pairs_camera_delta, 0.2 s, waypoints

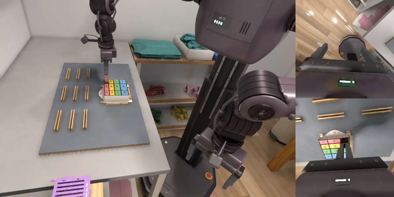R -197 -130 849, -13 78 61, -21 -63 75, 6. L 171 204 517, -14 77 62, -73 -50 47, 110. Base. Camera 564, 14 -78 -62

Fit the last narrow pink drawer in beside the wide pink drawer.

R: position x=-1 y=+2 z=+2 rotation rx=+0.1 ry=-0.2 rz=-0.3 grip=-6 | L: position x=+0 y=+0 z=+0 rotation rx=+0.0 ry=+0.0 rz=+0.1 | base forward=+0 left=+0 turn_left=+0.0
